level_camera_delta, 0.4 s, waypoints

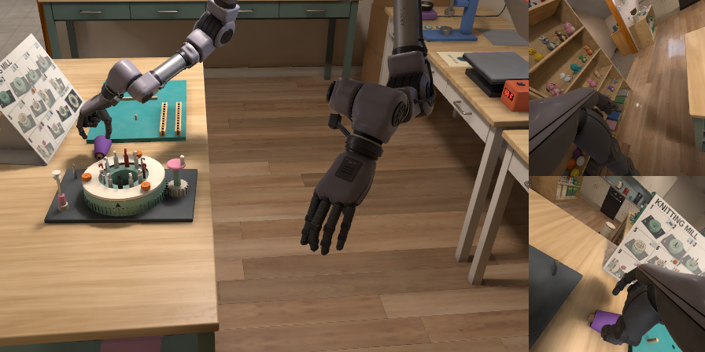R -488 861 1523, 0 100 -1, -100 0 7, 34, tips 15 13 124, 23 80 125, 5 43 74, -11 40 66, -27 38 60. L 131 620 794, 0 100 0, 62 0 78, 96, tips 15 12 123, 26 -105 124, 5 -106 125, -16 -106 122, -40 -102 103. Base. Camera 947, 2 55 84, 100 -3 0

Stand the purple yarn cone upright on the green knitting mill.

R501562499500503501501t500500500i500500500m500501500r500500500l500500500 L500500500500500500500t500500500i500500500
